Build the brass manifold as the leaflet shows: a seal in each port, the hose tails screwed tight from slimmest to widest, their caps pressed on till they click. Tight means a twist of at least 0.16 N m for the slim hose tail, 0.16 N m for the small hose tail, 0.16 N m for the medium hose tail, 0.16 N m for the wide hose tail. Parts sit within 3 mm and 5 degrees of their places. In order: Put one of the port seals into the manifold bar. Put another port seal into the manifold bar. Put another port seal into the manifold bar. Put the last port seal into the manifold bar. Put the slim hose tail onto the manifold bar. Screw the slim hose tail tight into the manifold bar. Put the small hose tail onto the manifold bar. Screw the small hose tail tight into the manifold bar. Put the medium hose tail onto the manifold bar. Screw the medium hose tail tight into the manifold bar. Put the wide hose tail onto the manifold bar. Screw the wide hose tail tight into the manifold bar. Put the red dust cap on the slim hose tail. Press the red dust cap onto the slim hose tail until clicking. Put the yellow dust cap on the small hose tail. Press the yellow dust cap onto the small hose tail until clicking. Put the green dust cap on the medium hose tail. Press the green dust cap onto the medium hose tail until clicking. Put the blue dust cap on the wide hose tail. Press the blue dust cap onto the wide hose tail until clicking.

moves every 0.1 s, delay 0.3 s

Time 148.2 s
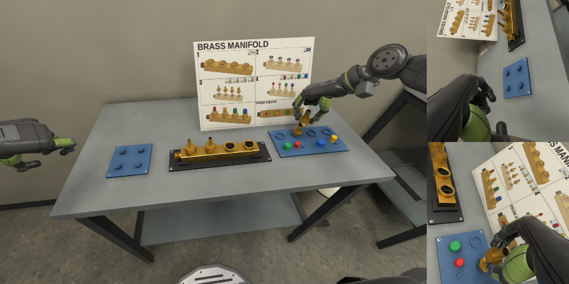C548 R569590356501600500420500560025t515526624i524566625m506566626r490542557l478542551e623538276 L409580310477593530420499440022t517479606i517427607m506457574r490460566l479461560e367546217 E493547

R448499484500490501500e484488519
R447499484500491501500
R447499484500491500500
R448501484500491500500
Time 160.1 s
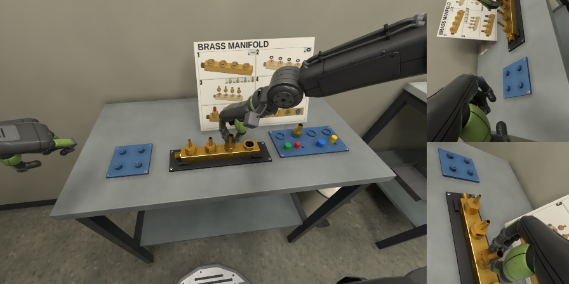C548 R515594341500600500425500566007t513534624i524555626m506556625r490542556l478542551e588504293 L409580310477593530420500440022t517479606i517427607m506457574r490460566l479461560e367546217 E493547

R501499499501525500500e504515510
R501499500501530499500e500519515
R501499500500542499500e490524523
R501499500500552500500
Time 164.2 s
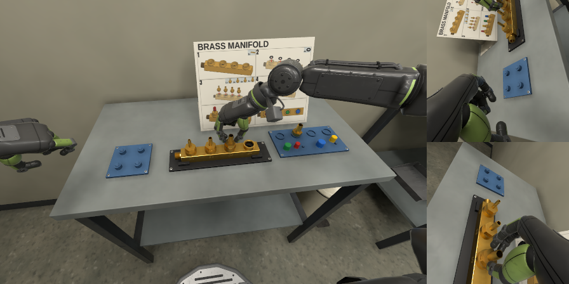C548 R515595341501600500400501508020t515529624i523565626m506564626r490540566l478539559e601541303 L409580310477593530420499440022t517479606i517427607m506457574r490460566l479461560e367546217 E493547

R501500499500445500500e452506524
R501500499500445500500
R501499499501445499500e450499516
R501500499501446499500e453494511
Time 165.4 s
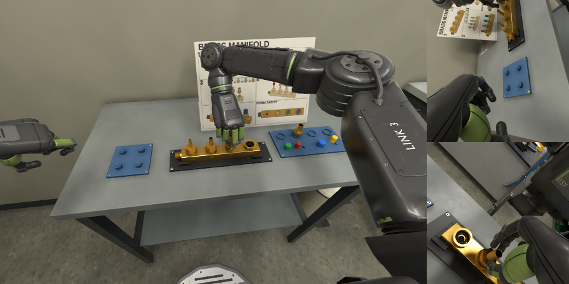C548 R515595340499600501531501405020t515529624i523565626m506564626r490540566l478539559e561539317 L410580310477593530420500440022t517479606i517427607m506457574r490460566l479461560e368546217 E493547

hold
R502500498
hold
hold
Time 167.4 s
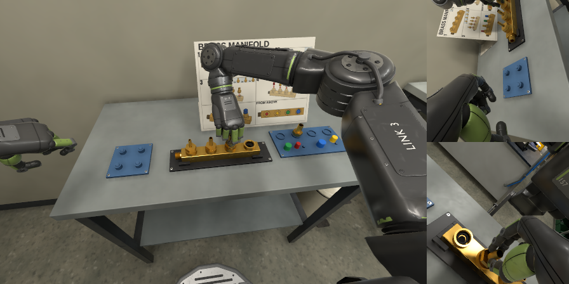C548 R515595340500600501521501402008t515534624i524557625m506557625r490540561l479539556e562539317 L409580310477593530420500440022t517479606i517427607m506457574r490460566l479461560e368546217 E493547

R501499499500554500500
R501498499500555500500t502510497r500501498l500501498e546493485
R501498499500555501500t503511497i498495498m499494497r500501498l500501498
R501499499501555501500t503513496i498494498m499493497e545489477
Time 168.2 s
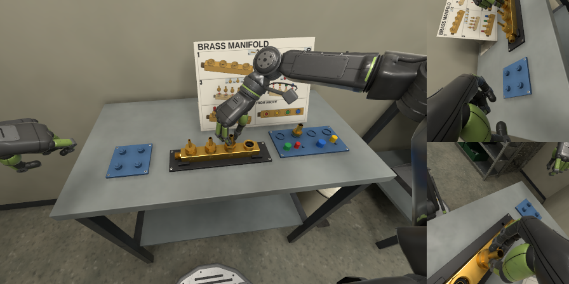C548 R515595341501600501404501473007t514534624i523556625m506556625r490541557l478541551e595534305 L409580310477593530420500440022t517479606i517427607m506457574r490460566l479461560e367546217 E493547

R501499499500535500500
R500499499501527500500
R500499499500522500500t503511497m500494497
R501499499500521500500t503512497
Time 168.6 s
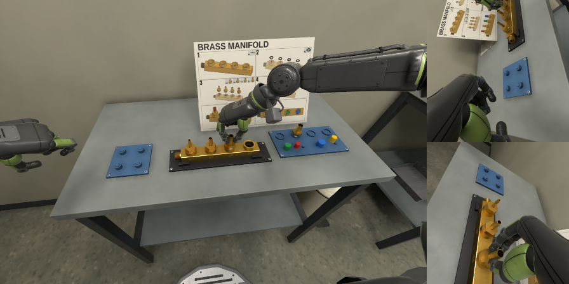C548 R515595341500600500407500536007t514534624i523556625m505556625r490543556l478542551e598519297 L409581310477593530420500440022t517479606i517427607m506457574r490460566l479461560e367546217 E493547

R501499499500520500500t504513496m500493497e478473492
R502499499500521499500e488488496
R502499499500523500500t504511497m500494497e497499501
R501499499500525500500t504513496i499493497m500493496e502507506
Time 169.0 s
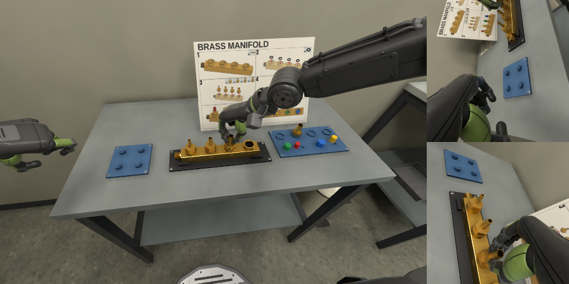C548 R515595341500600501422500563007t514534624i523556625m506557625r490543556l478542551e588505293 L409580310477593530420500440022t517479606i517427607m506457574r490460566l479461560e367546217 E493547

R501499499500527500500e505515510
R501499500500529500500t503512496e502518512
R501499500500538500500e495523519
R501498500500548500500e479516522
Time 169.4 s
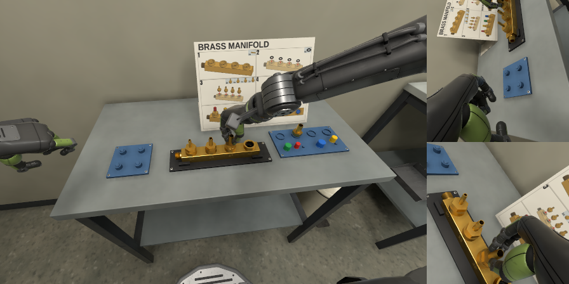C548 R515595341500600500448500586007t515535624i524557625m506557625r490543556l478542551e589507295 L409580310477593530420500440022t517479606i517427607m506457574r490460566l479461560e367546217 E493547

R501499500500554500500
R501499500501555500500
R501498499501555500500e449496512
R501498500500555500500
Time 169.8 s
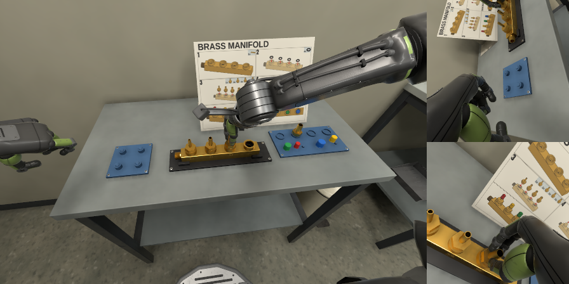C548 R515595341500600499512501599007t515534624i524556625m506556625r490543556l478542551e580513303 L409580310477593530420500440022t517479606i517427607m506457574r490460566l479461560e367546217 E493547

R501498500499556500500
R501498500500554500500
R501498499500547500500
R501498499500537500500t504513496m500494498
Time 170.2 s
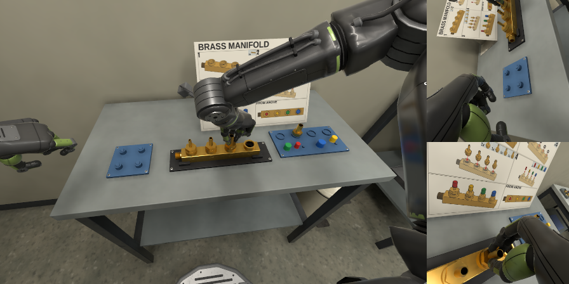C548 R515596341499600500581501559007t514534624i524556625m506556625r490543556l478542551e562514309 L409580310477593530420500440022t517479606i517427607m506457574r490460566l479461560e368546217 E493547

R501498499499522500500
R501498499500508500500
hold
hold
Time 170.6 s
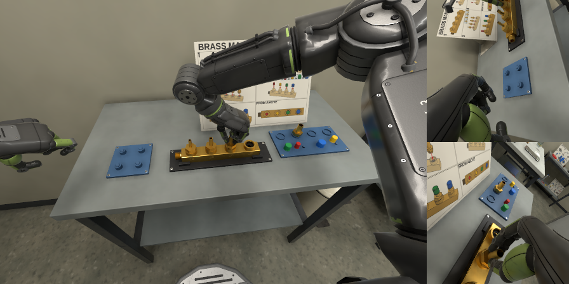C548 R515596340500600500600500509007t515534624i524556625m506557625r490543556l478542551e554518311 L410580310477593530420500440022t517479606i517427607m506457574r490460566l479461560e368546217 E493547

Rt504509498i498495499m500495498
hold
R502498500
R502498500t503509497i499494498
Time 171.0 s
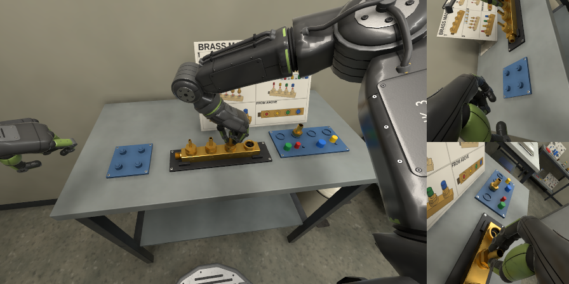C548 R515596340500600500600500508007t515534624i524557625m506557625r490543556l478542551e554518311 L410580310477593530420500440022t517479606i517427607m506457574r490460566l479461560e368546217 E493547

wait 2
R502498500500499500500t502506499i499497499m500497499
R502498500500496500500t500501500i499500500m500499500
R501498500500487500500t500498500i500502500m500502500
R501499499500476501500t500497500i500505500m500505500
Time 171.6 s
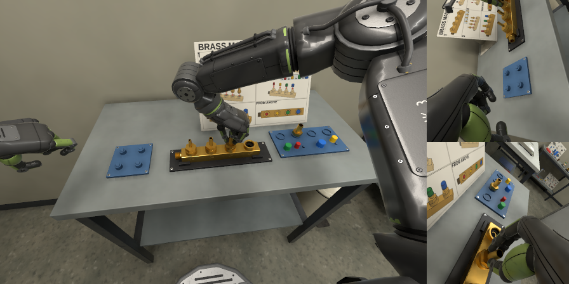C548 R515595340500600500600500508008t515534624i524556626m506556625r490543556l478542551e554518311 L410580310477593530420500440022t517479606i517427607m506457574r490460566l479461560e368546217 E493547

R501499499500463501500t500495500i500508500m500509500r500499502l500499501
R502499499500453500500m500508500r500498504l501498503e525489493
R501499499500448500500t500499500i500503500m500504500r500499503l501498506
R501499499500447500500r500499506l500500504
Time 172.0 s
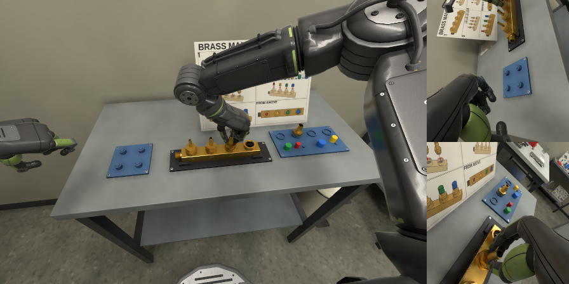C548 R515595341499600500594501533014t515531625i524560626m506560626r490543556l478542551e559516310 L410580310477593530420500440022t517479606i517427607m506457574r490460566l479461560e368546217 E493547

R501499499500448500500m500499500l500500502e543499489
R501499499500448500500t500501500r500500504l500500502
R501499498500448501500r500500502e549508485
R502500499500449501500r500500502
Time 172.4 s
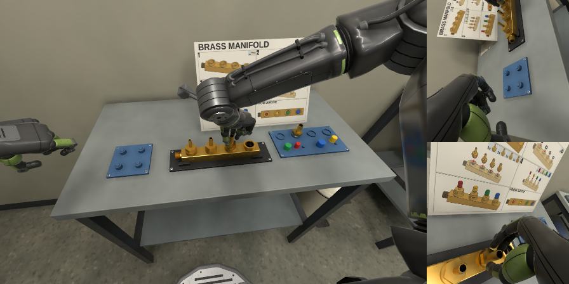C548 R515595341500600499544500590022t515528625i524565626m506565626r490541562l478540556e575514306 L409581310477593530420500440022t517479606i517427607m506457574r490460566l479461560e367546217 E493547

R501499499500454501500l501500501
R501500499500458501500e528510487
R501500500499462501500
R501499500499465501500l500499501
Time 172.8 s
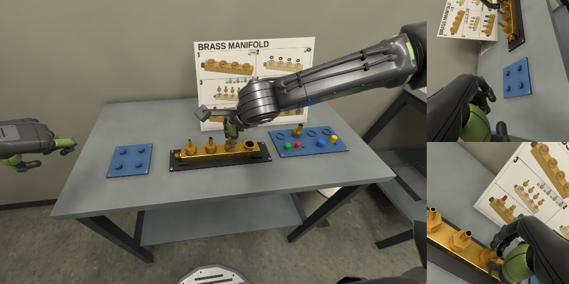C548 R515595341501600500470500595020t515529625i524564626m506565626r490541565l478540558e594519300 L409580310477593530420500440022t517479606i517427607m506457574r490460566l479461560e367546217 E493547

R501498500500467501500e515519499
R501498501501467501500e516535504
R501499501501465500500e513546508
R502500500500464500500e506547510
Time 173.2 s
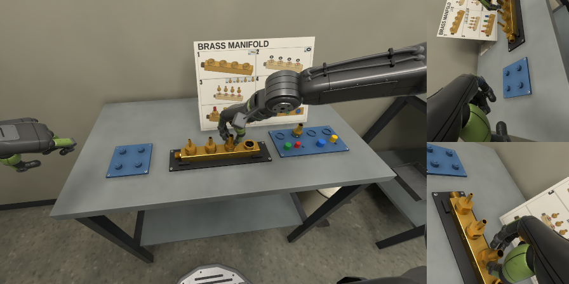C548 R515595341501600500424501565020t515529625i524564626m506565626r490541565l478539559e601523297 L409580310477593530420500440022t517479606i517427607m506457574r490460566l479461560e367546217 E493547

R502500499500461500500e496544513
R502500499500455500500
R501499499500450500500
R499498499501448500500
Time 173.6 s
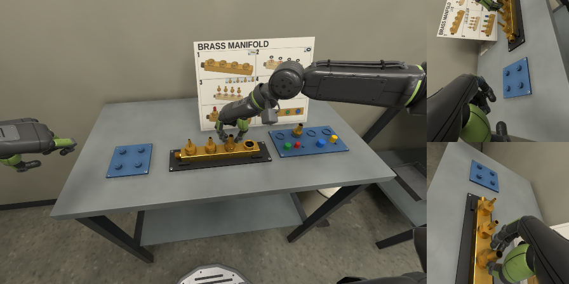C548 R515595341500600500402500519020t515529625i524564626m506565626r490541566l478539559e603542301 L409580310477593530420500440022t517479606i517427607m506457574r490460566l479461560e367546217 E493547

R500499499501447500500
R500500499500447500500e453501522
R500499499500447500500e451493519
R501499500501447499500
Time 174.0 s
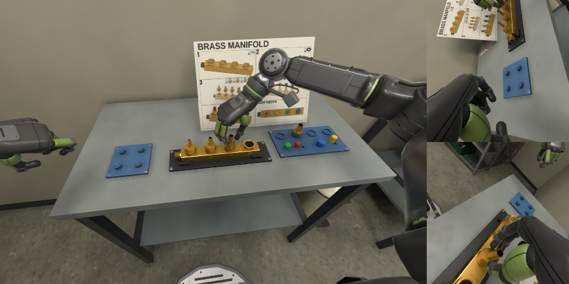C548 R515595341500600501414500448020t515529625i524564626m506565626r490541566l478539559e590550310 L409580310477593530420499440022t517479606i517427607m506457574r490460566l479461560e367546217 E493547

R501499500501449499500e454491511
R501500499501457499500e464485506
R501498500501468499500e473479502
R502498500501483498500
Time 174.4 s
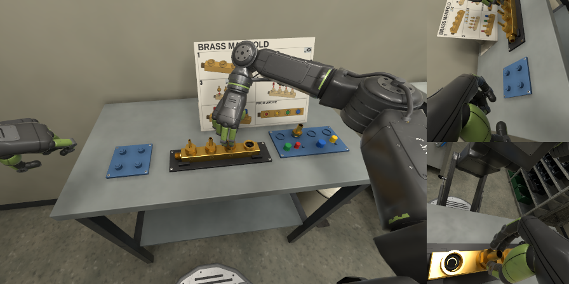C548 R515596340498600500476499403020t515529625i524564626m506565626r490541566l478539559e571548317 L409581310477593530420500440022t517479606i517427607m506457574r490460566l479461560e367546216 E493547

hold
hold
R501499500501500500500
R501499499t500506500i500494500m500494500
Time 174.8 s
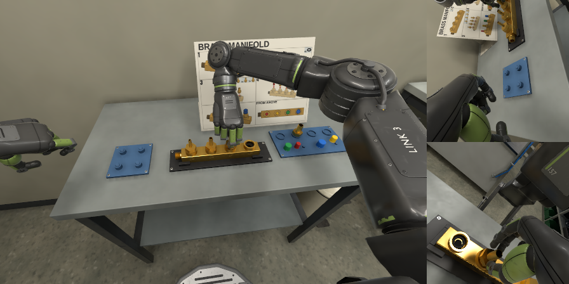C548 R515595340499600500514500401020t515529625i524564626m506565626r490541566l478539559e564542317 L410580310477593530420500440022t517479606i517427607m506457574r490460566l479461560e368546217 E493547

hold
Rt500506500i500494500m500494500
Rt500501499i500493499m500494499
Ri500494499m500494499
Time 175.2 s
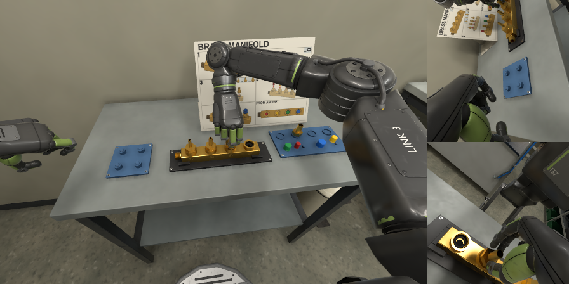C548 R515595340499600500514501401015t515532625i524562626m506562626r490541566l478539559e564542317 L409580310477593530420500440022t517479606i517427607m506457574r490460566l479461560e367546217 E493547

Rt500503499i500498499m500498499
Rt500510498i499498499m500497498l501500499
Rt501516496i498496498m499495497r500500497l501500497
R501499500500503500500t501518495i498494498m499493497
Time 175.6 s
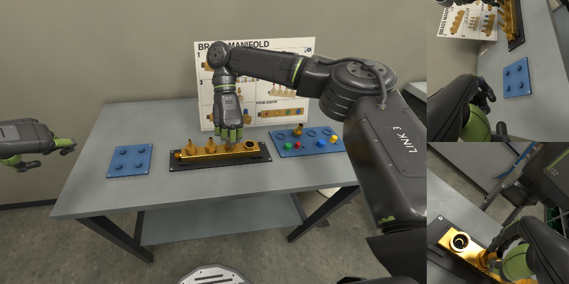C548 R515595340500600501514501401010t515532625i524556626m507557626r490541566l478539559e564542317 L409580310477593530420500440022t517479606i517427607m506457574r490460566l479461560e367546217 E493547

R501499499500514500500i498493498r500500497
R501499498500527500500t502515495m500492496r500500497l501501497
R501500498500540500500e529500495
R501500499500548501500i499493497r500500497
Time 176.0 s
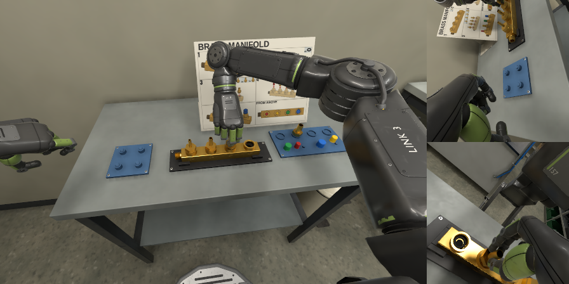C548 R515595340500600501510501401007t515535625i524557625m506558626r490541563l479539557e566542317 L409580310477593530420500440022t517479606i517427607m506457574r490460566l479461560e368546216 E493547

R501499499501552501500r500501497l500500498e545497487
R501499499500553500500
R501499499500553500500e544494480
R501499499500552501500r500501498l500501499e540489478
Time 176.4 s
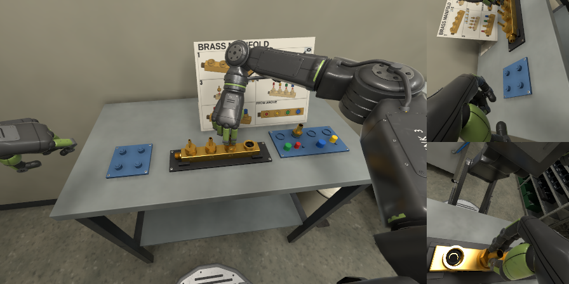C548 R515596340500600501451501413007t514535625i524556625m506558625r490541560l479540554e581542313 L409580310477593530420500440022t517479606i517427607m506457574r490460566l479461560e367546216 E493547

R501499500501552501500
R501499500501550501500e526480478
R501499500500544501500t504515495r500501499l500501499
R500499500500538501500e504468486
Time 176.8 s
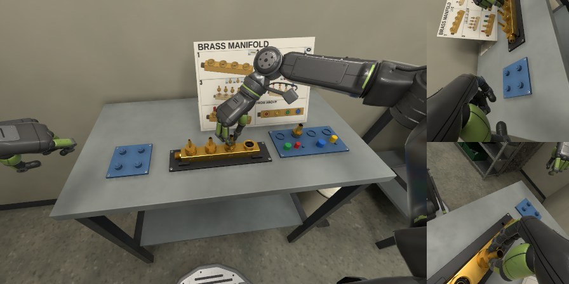C548 R515596341501600500404501473007t514535624i524556625m506558625r490542557l479540552e598538304 L409580310477593530420500440022t517479606i517427607m506457574r490460566l479461560e367546217 E493547

R500499500500535500500
R501499500500532500500
R501499499500530500500e489473494
R501500499500529500500e492487499
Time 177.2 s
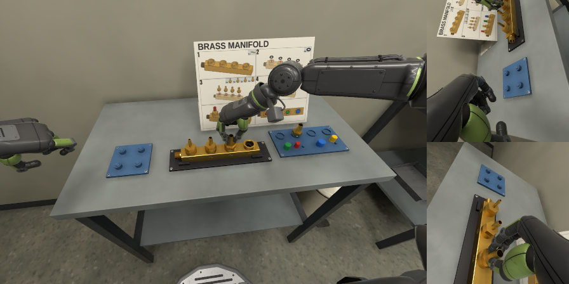C548 R515595341501600501406500535007t515535624i524556625m506558625r490543556l478542551e601525298 L409580310477593530420500440022t517479606i517427607m506457574r490460566l479461560e367546217 E493547

R501500499500531500500e496504505
R501499500500537500500e493509510
R501499500500542500500
R501500500500547500500
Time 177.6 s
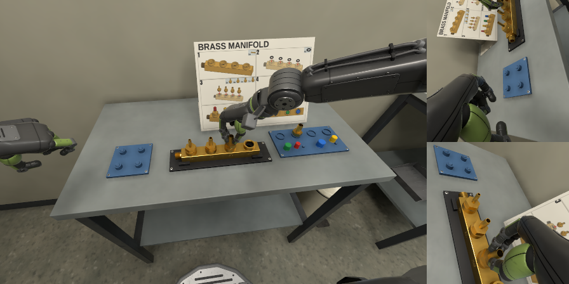C548 R515595341501600500430500571007t515535624i524556625m506558625r490543556l478542551e598519297 L409581310477593530420500440022t517479606i517427607m506457574r490460566l479461560e367546217 E493547

R501500500500551500500e458488516
R502499500500553500500
R502499500500554500500e449491514
R502500500500553500500
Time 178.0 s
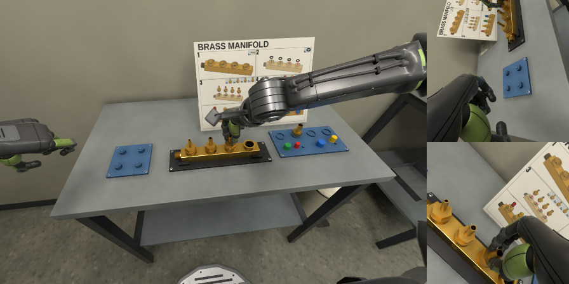C548 R515595341500600499487501599007t515535624i524556625m506558625r490543556l478542551e586517303 L409580310477593530420500440022t517479606i517427607m506457574r490460566l479461560e367546217 E493547

R502499500500553500500
R502499500500553500500e459505509
R502499500500553499500
R502499499500546500500
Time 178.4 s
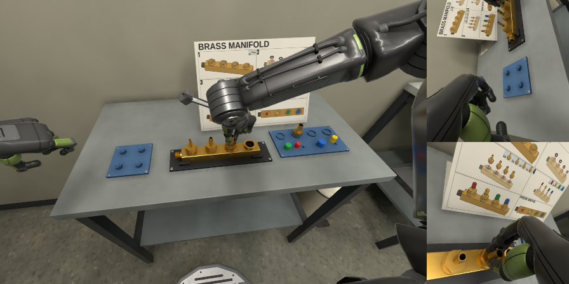C548 R515595341499600500560501580007t515535625i524556625m506557625r490543556l478542551e567516309 L409580310477593530420500440022t517479606i517427607m506457574r490460566l479461560e368546217 E493547

R502499499499537500500
R502499499499521500500
hold
hold
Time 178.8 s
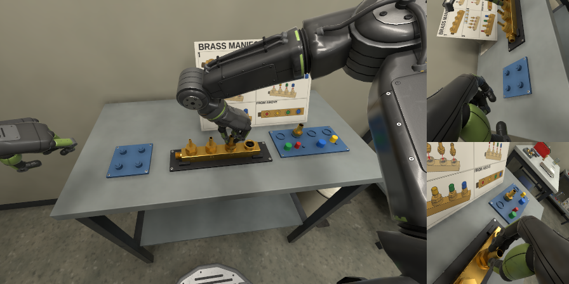C548 R515595340499600500598501520007t515535625i524556625m506557625r490543556l478542551e556520312 L410580310477593530420500440022t517479606i517427607m506457574r490460566l479461560e368546217 E493547

Rt503513496i498494498m500494498
R502499499500496501500t501505499i499498499m500498499
R502500499500487501500t500499500i500501500m500501500
R502500499500476500500t500497500i500503500m500503500e508492496
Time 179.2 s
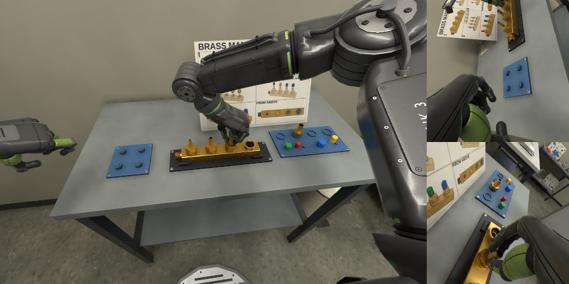C548 R515595340500600500600500508007t515535625i524556625m506557625r490543556l478542551e555521312 L410580310477593530420500440022t517479606i517427607m506457574r490460566l479461560e368546217 E493547

R502499500500464500500t500495500i500505500m500505500
R502499500500456500500t499486499i500516500m500515500r500499504l500500502
R501499499500453501500t499483499i500517500m500515500l500499503e529491493
R501499499500452501500t500490499i500512500r500497504l501497504
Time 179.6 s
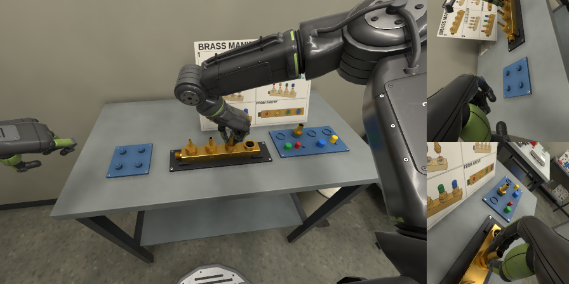C548 R515595340499600500594501533012t516531625i524558625m507559625r490543556l478542551e559518311 L410580310477593530420500440022t517479606i517427607m506457574r490460566l479461560e368546217 E493547

R501499499500452500500t500497500r500499505l501498505
R500500499500452500500r500499505l500500503e541502489
R500499499500452501500i499500500r500501503l500500503
R501499499500452501500t500501500r500500502e544509485
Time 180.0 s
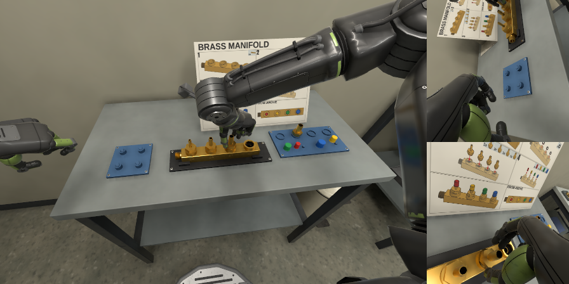C548 R515596341500600499550501586043t515517624i524575625m507575625r490540561l479539555e574516307 L409581310477593530420500440022t517479606i517427607m506457574r490460566l479461560e367546217 E493547

R501499499500452501500
R501499499500453501500l500500501
R501499499500458501500e526509488
R501499500500464501500
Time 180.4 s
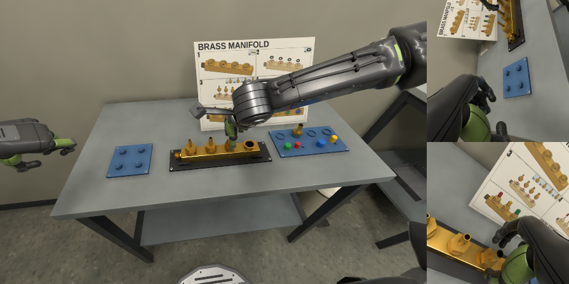C548 R515596341501600499480501598042t515518624i523575625m507575625r490540565l478539558e592519301 L409580310477593530420500440022t517479606i517427607m506457574r490460566l479461560e367546217 E493547

R501499501500468501500
R501504500500474501500
R501507500501480501500
R501509500500486500500
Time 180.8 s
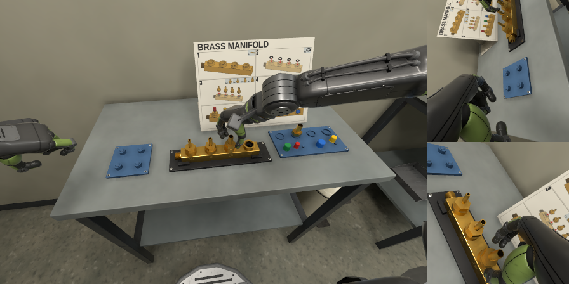C548 R515596341501600500429501570042t515518624i523575625m507575625r490540566l478539559e600523298 L409581310477593530420500440022t517479606i517427607m506457574r490460566l479461560e367546217 E493547

R501507499500491500500
hold
R501500499
hold
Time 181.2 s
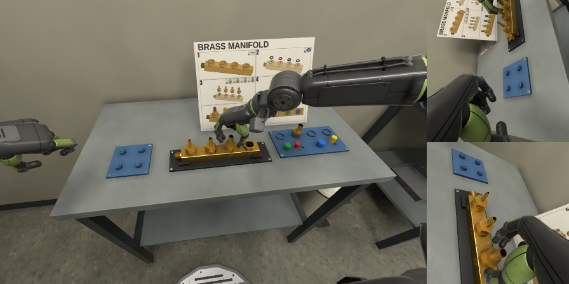C548 R515599341500600500413500548042t515518624i523575625m507575625r490540566l478539559e602529299 L409581310477593530420500440022t517479606i517427607m506457574r490460566l479461560e367546217 E493547

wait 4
R501500499
hold
hold
Rt500501500i500499500m500499500
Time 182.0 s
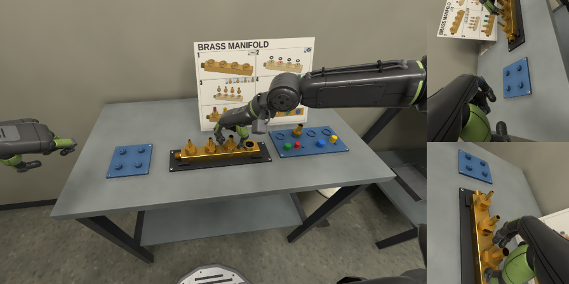C548 R515600341500600500412500547042t515518624i523575625m507575625r490540566l478539559e602529299 L409581310477593530420500440022t517479606i517427607m506457574r490460566l479461560e367546217 E493547

Rt500505500i500495500m500495500
hold
Rt500505500i500495500m500495500
Rt500504500i500495500m500495500
Rt500504500i500495500m500495500
Rt500504500i500495500m500494500
